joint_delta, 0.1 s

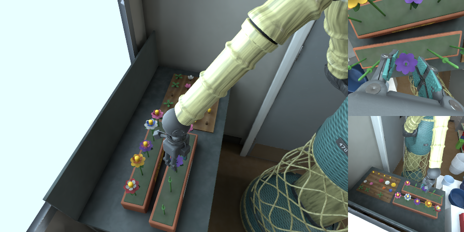R joints 140 -10 0 106 14 -33 49, 727 -147 187, 1 0 -100, -81 -58 -1, 48. Torso joints 639. Base. Camera 808 222 912, -13 -62 -78, -97 22 -2

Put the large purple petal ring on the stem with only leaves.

R493500500501501508499490
